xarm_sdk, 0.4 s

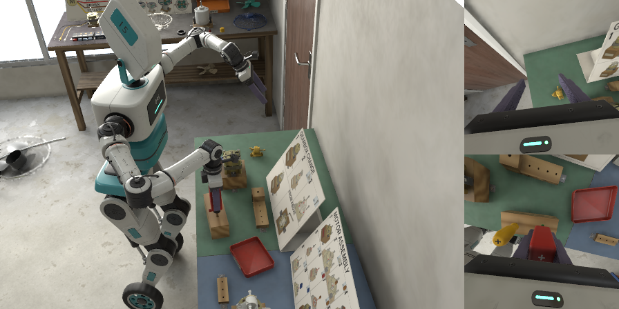R 418 -249 143, -1 -1 -100, 36 -93 0, 42. L 524 318 279, 53 8 -85, 16 -99 0, 90. Base. Camera 777 -1526 1456, -17 76 -63, 98 18 -4
right.set_servo_cartesian([417.9, -249.4, 143.4, 179.9, 0.4, 21.1])
right.set_gripper_position(278)
left.set_servo_cartesian([524.4, 317.5, 278.7, 179.9, -32.3, 9.1])
left.set_gripper_position(599)
base.move(0.0, 0.0, 0.0)

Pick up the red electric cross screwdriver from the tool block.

right.set_servo_cartesian([419.0, -248.8, 191.2, 179.9, 0.4, 21.1])
right.set_gripper_position(212)
left.set_servo_cartesian([524.2, 317.3, 278.9, 179.9, -32.3, 9.1])
base.move(0.0, 0.1, 0.0)
